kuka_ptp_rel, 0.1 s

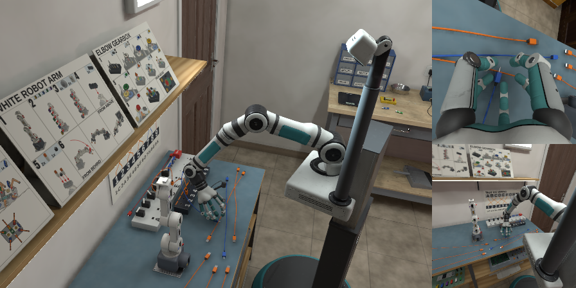R joints -27 66 78 20 73 -55, 444 289 45, -64 4 -77, 28 94 -19, 46, tips 0 -31 146, 29 -10 147, 18 25 146, -18 25 146, -29 -10 146. Torso joints 727. Base. Camera -232 1455 1289, 44 -72 -53, -84 -54 5

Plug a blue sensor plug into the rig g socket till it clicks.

PTP_REL {A1 -0.02, A2 0.64, A3 -0.46, A4 0.04, A5 -0.17, A6 -0.06}
GRIP(45.8)
SET_ring({ring_x 1.0, ring_y 0.0, ring_z -0.1})
